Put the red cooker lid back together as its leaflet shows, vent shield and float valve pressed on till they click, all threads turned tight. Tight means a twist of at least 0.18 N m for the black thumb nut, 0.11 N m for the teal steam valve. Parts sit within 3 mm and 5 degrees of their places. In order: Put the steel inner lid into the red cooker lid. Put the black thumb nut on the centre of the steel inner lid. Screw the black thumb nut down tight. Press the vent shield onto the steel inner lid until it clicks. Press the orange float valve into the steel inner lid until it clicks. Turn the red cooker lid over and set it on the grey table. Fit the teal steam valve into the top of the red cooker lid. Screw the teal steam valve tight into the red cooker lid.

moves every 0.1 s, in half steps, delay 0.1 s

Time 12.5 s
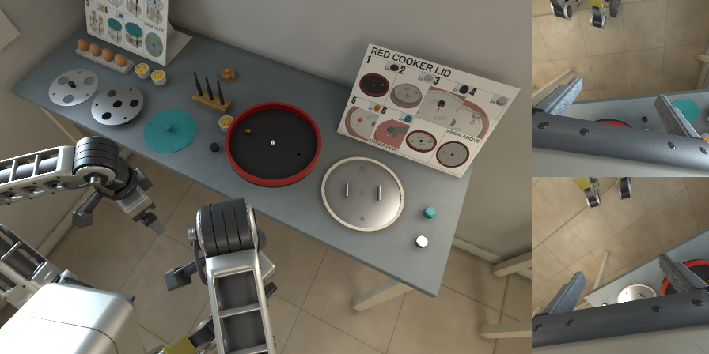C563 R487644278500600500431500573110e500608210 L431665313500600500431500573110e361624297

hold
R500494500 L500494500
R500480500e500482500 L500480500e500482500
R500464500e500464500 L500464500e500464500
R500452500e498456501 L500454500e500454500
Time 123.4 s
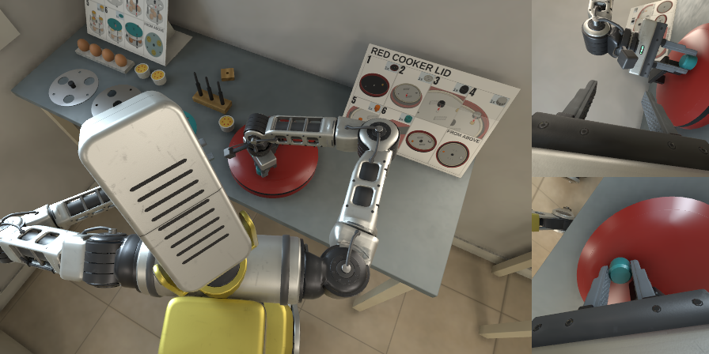C563 R490724370500600500451500587031e558654350 L456688368588490546509599504068e350679302

hold
R500500500500452500510
R500500500500404500505
R500500500500386500500
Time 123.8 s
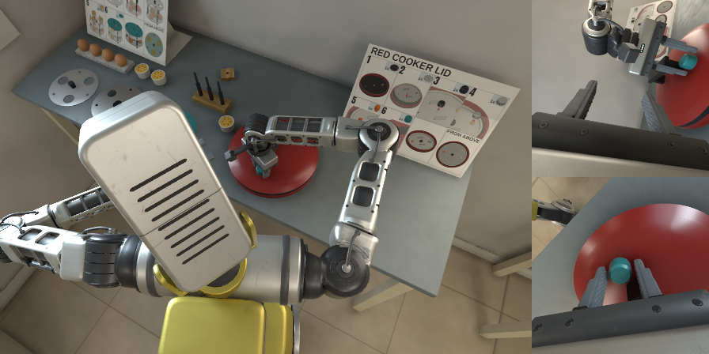C563 R490724370500600500432500573038e558654350 L456688368588490546509599504068e350679302

R500500500500386500500e500498500
R500500500500386500500
R500500500500394500500
R500500500499432498500
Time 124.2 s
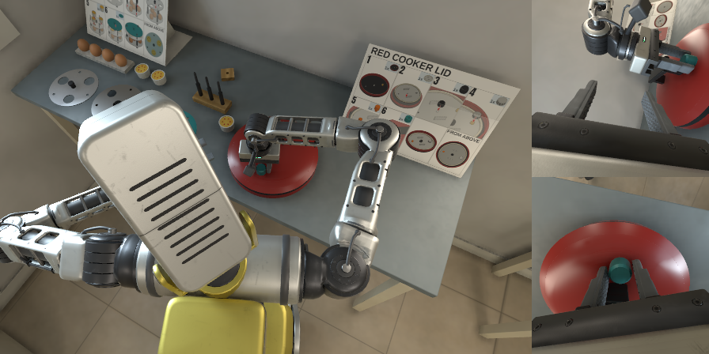C563 R490724370500600500400500497036e558654350 L456688368588490546509599504068e350679302

R500500500499482498492
R500500500500544500500
R500500500500592500500
R500500500500612500500e500496500
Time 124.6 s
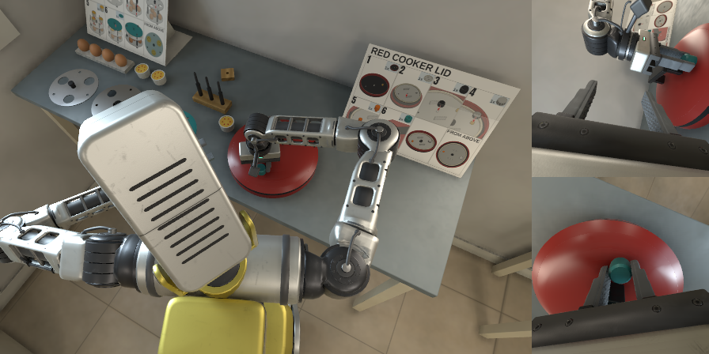C563 R490724370500600500400500501031e558655350 L456688368588490546509599504068e350679302

R500500500500614500497
R500500500500614500500
R500500500500608500500
R500500500500568500500e502492499
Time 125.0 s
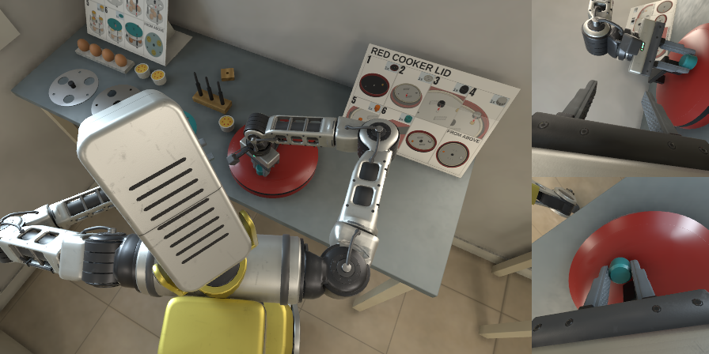C563 R490724370500600500435500576031e558655350 L456688368588490546509599504068e350679302

R500500500500516500505
R500500500500456500500
R500500500500410500500
R500500500500390500500
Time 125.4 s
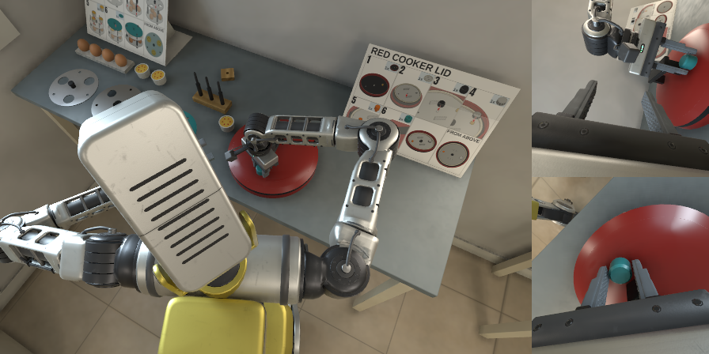C563 R490724370500600500432500573036e557654350 L456688368588490546509599504068e350679302

R500500500500386500500
R500500500500384500500
R500500500500392500500
R500500500500432500500
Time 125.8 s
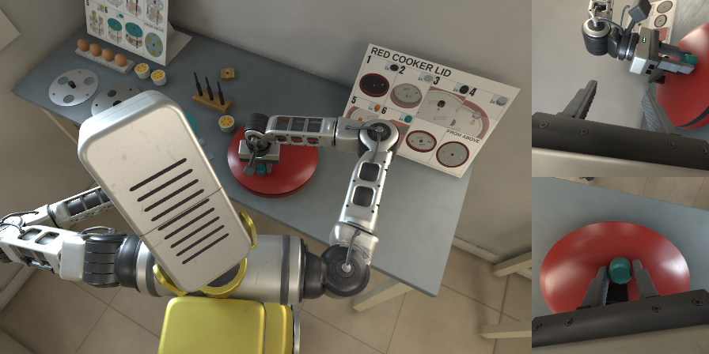C563 R490724370500600500400500497036e558655350 L456688368588490546509599504068e350679302

R500500500500484500492
R500500500500544500500e500494500
R500500500500592500500
R500500500500612500500
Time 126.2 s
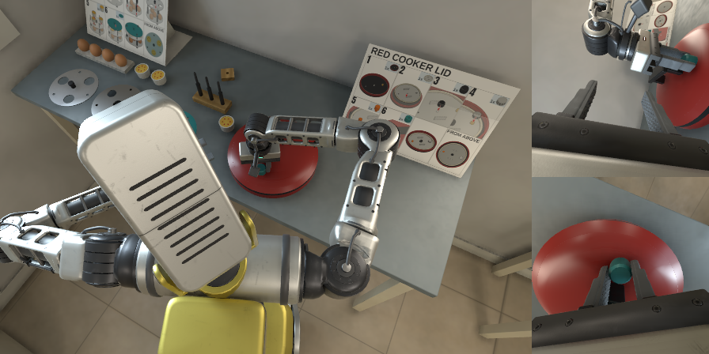C563 R490724370500600500400500501031e558655350 L456688368588490546509599504068e350679302

R500500500500614500496
R500500500500614500500e496494501
R500500500500608500500
R500500500500568500500
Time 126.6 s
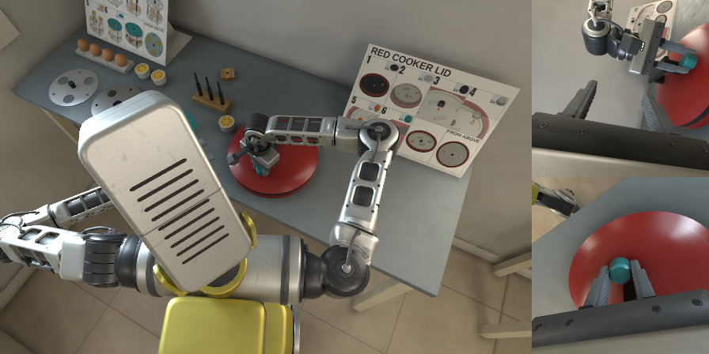C563 R490724370500600500435500576031e558654350 L456689368588490546509599504068e350679302

R500500500500516500510
R500500500500456500505
R500500500500410500500
R501500502500390500500
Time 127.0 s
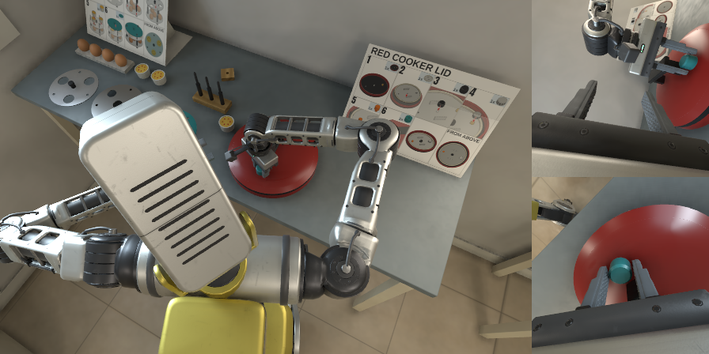C563 R490724370500600500432500573036e558654350 L456688368588490546509599504068e350679302

R500500500500386500500
R500500500500384500500e500494500
R500500500500392500500
R500500500500432500500
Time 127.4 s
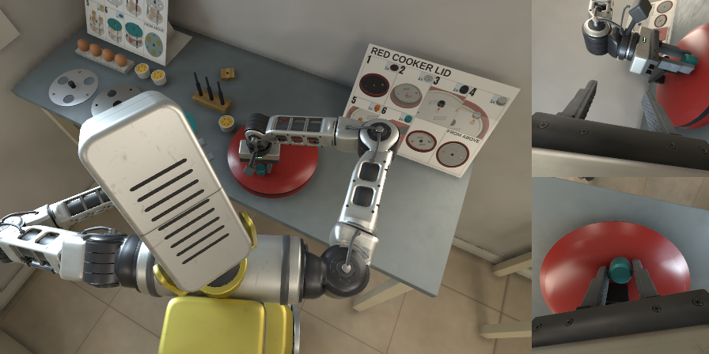C563 R490724371500600500400500497036e558655350 L456688368588490546509599504068e350679302

R500500500500484500492
R500500500500544500500
R500500500500592500500
R500500500500612500500
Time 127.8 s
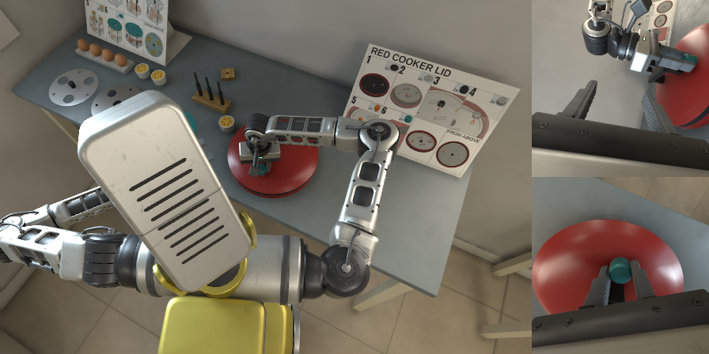C563 R490724371500600500400500501031e558654350 L456688368588490546509599504068e350679302

R500500500500614500496
R500500500500614500500
R500500500500608500500e500496500
R500500500500568500500
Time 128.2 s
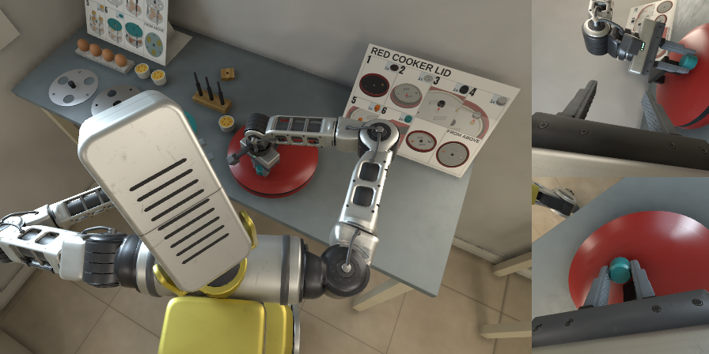C563 R490724370500600500435500576031e558655350 L456688368588490546509599504068e350679302

R500500500500524500500
hold
hold
R500500500500452500510
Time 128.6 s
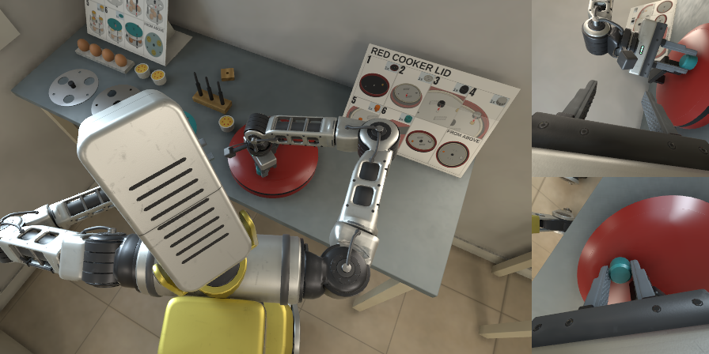C563 R490724370500600500451500587031e558654350 L456688368588490546509599504068e350679302

R500500500500404500505
R500500500500386500500
R500500500500386500500
R500500500500386500500e500498500
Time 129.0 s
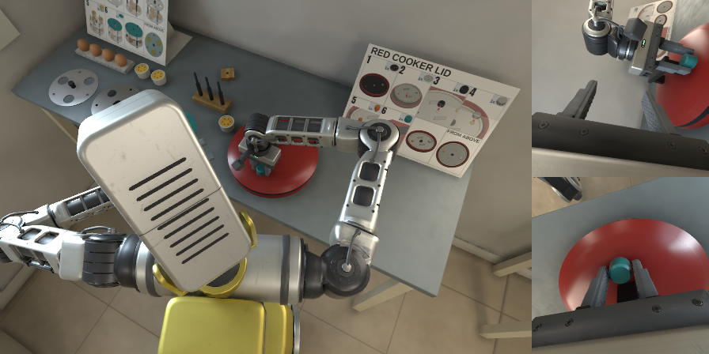C563 R490724370500600500407500538036e558655350 L456688368588490546509599504068e350679302

R500500500500392500500
R500498500500432500500
R500500500500484500492
R500500500500544500500
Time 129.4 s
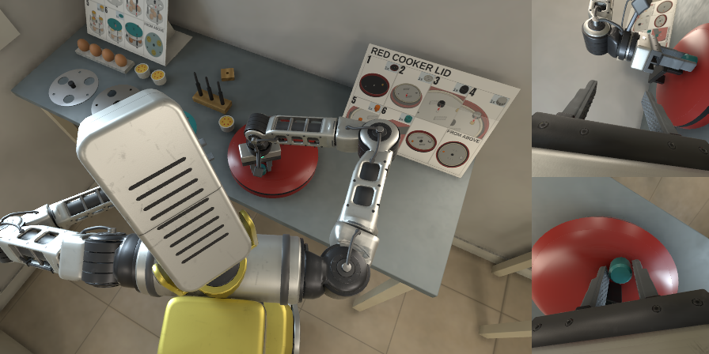C563 R490724370500600500403500478036e558655350 L456688368588490546509599504068e350678302

R500500500500592500500
R500500500500612500500e496492501
R500500500500614500500
R500500500500614500497
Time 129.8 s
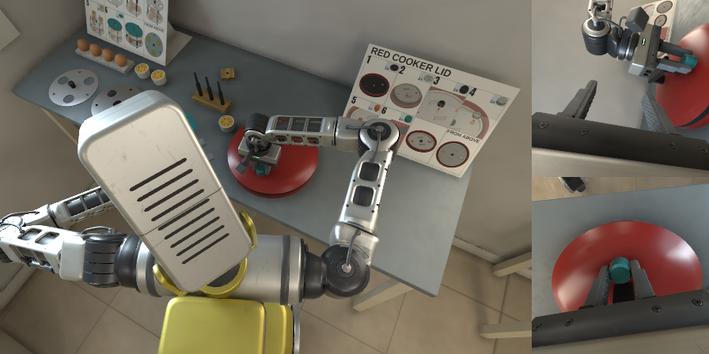C563 R490724370500600500409500542031e558654350 L456689368588490546509599504068e350679302

R500500500500608500500
R500500500500568500500
R500500500500518500505
R500500500500458500500
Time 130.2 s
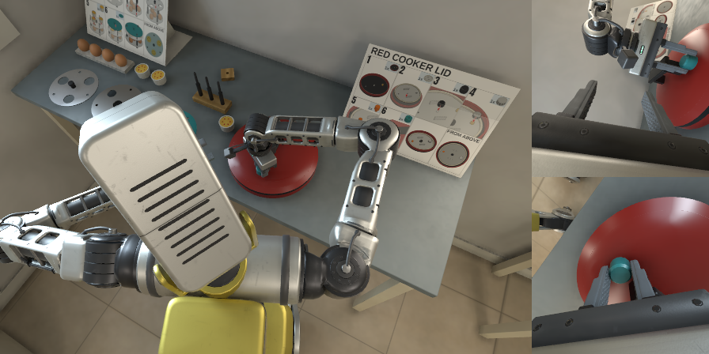C563 R490724370500600500450500587031e558654350 L456688368588490546509599504068e350679302

R500500500500410500500
R500500500500388500500
R500500500500384500500
R500500500500386500500e500496500
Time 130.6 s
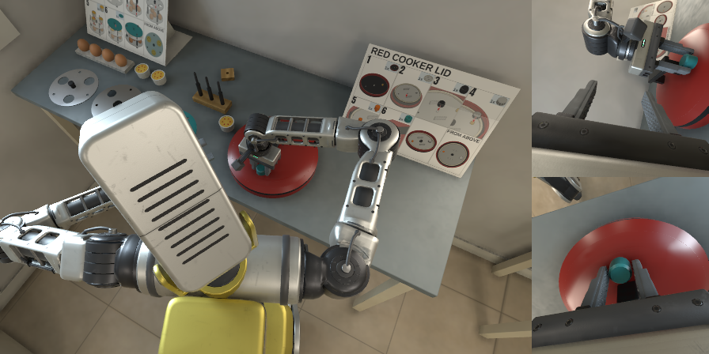C563 R490724370500600500407500538036e558655350 L456688368588490546509599504068e350679302

R500500500500394500500
R500500500500432500500
R500500500499484498492
R500500500500544500500
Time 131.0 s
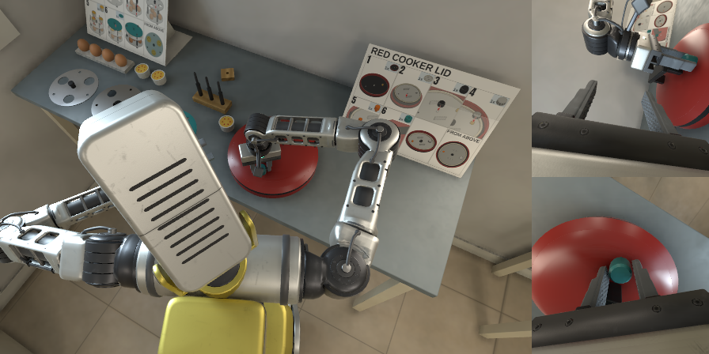C563 R490724370500600500403500478036e558654350 L456688368588490546509599504068e350679302

R500500500500590500500
R500500500500612500500
R500500500500616500495
R500500500500618500500e500496500
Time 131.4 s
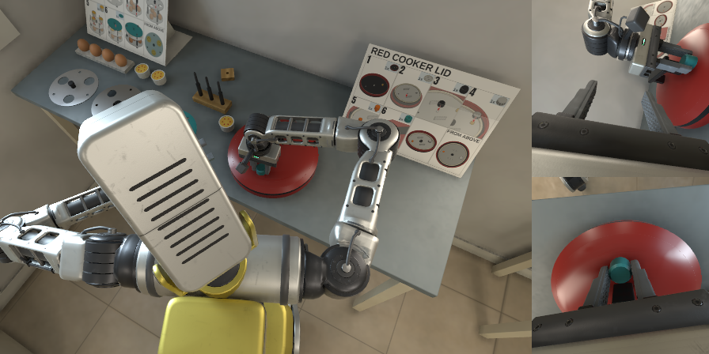C563 R490724371500600500409500541032e558655350 L456688368588490546509599504068e350679302

R500500500500610500500
R501500502500570500500
R503500501500528500500
hold
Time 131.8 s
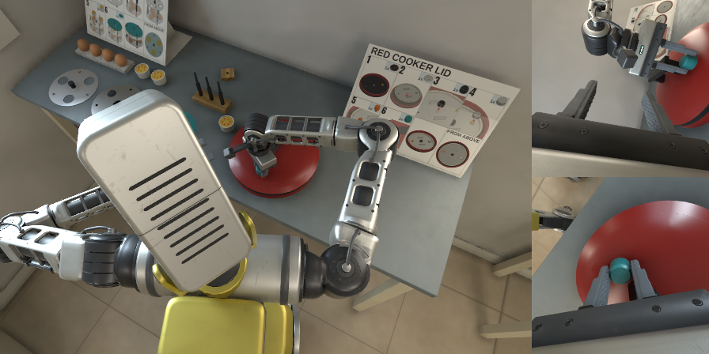C563 R490724371500600500449500586031e557654350 L456688368588490546509599504068e350679302

R502500499
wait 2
R502500499500502500510
R502500499500502500506
hold
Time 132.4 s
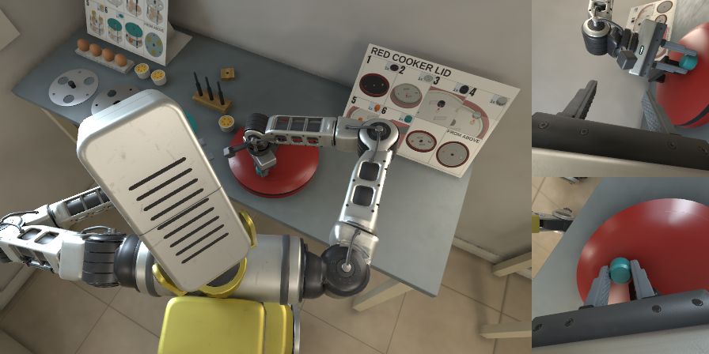C563 R490724371500600500451500587041e558654350 L456688368588490546509599504068e350679302

hold
R498486501
R500464500
R500444500
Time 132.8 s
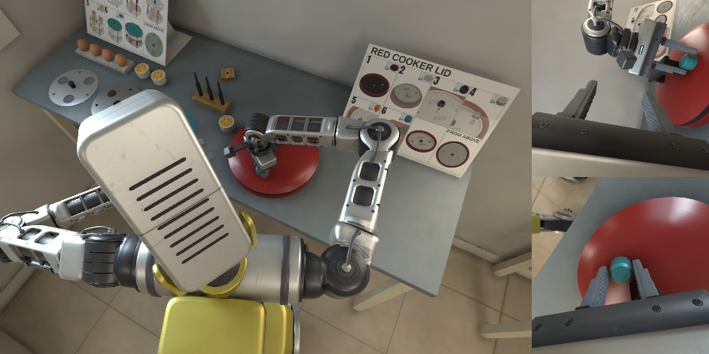C563 R490723371500600500451500587037e558654350 L456688368588490546509599504068e350679302

R500434500
R500422500
R500408500e501448490
R500410500
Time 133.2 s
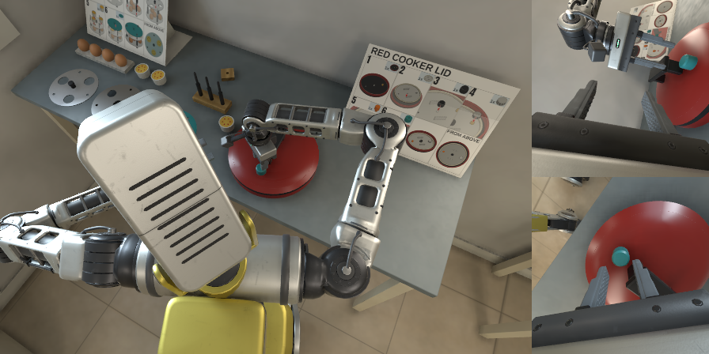C563 R490709370500600500451500587037e559647349 L456688368588490546509599504068e350679302

R500428500
R500456500
hold
R500498500
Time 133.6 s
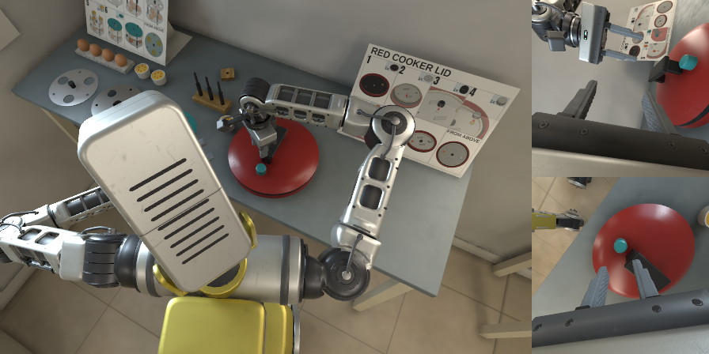C563 R490693370500600500451500587037e558639347 L456688368588490546509599504068e350679302

hold
hold
hold
hold
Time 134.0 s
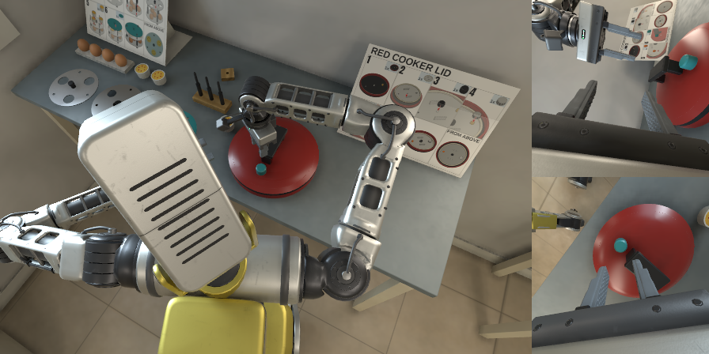C563 R490693370500600500451500587037e558639347 L456688368588490546509599504068e350679302

hold
hold
hold
hold
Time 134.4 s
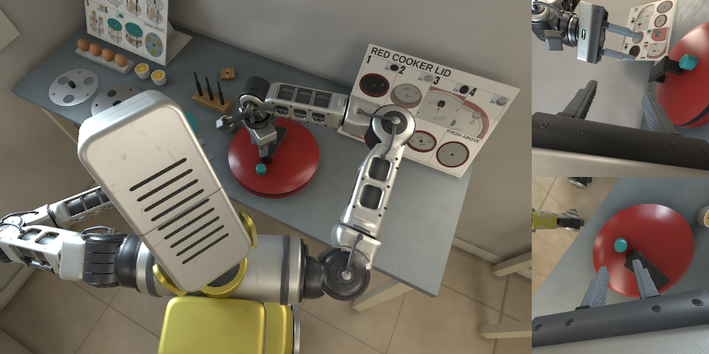C563 R490693370500600500451500587037e558639347 L456688368588490546509599504068e350679302

done
